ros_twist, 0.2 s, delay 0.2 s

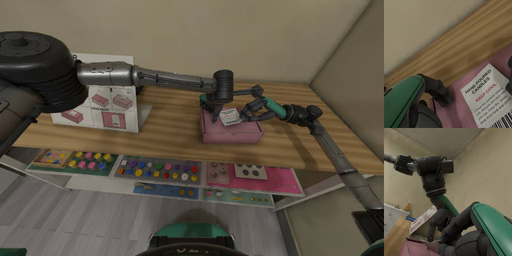R 480 -189 117, -3 86 -52, 28 50 82, 0, tips 15 38 124, 22 49 125, 8 48 125, -10 43 56, -22 42 51. L 526 -85 84, 3 0 -100, -100 -5 -3, 42, tips 15 -18 124, 24 -75 126, 6 -76 125, -10 -40 66, -21 -39 60. Base. Head 0 41. Camera 137 0 442, 66 0 -75, 0 -100 0

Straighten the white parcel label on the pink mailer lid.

right_twist: {linear: {x: -0.006, y: -0.002, z: -0.041}, angular: {x: 0.00, y: 0.00, z: 0.00}}
right_gripper: {position: 0.000}
right_thumb: {thumb_x: 0.000, thumb_y: 0.000, thumb_z: 0.000}
right_index: {index_x: 0.000, index_y: 0.000, index_z: 0.000}
right_middle: {middle_x: 0.000, middle_y: 0.000, middle_z: 0.000}
right_ring: {ring_x: 0.000, ring_y: 0.000, ring_z: 0.000}
right_little: {little_x: 0.000, little_y: 0.000, little_z: 0.000}
left_twist: {linear: {x: 0.000, y: 0.000, z: 0.000}, angular: {x: 0.00, y: 0.00, z: 0.00}}
left_gripper: {position: 0.043}
left_thumb: {thumb_x: 0.000, thumb_y: 0.000, thumb_z: 0.000}
left_index: {index_x: 0.000, index_y: 0.000, index_z: 0.000}
left_middle: {middle_x: 0.000, middle_y: 0.000, middle_z: 0.000}
left_ring: {ring_x: 0.000, ring_y: 0.000, ring_z: 0.000}
left_little: {little_x: 0.000, little_y: 0.000, little_z: 0.000}
cmd_vel: {linear: {x: 0.000, y: 0.000}, angular: {z: 0.00}}
head: {pan: 0.00, tilt: 0.00}
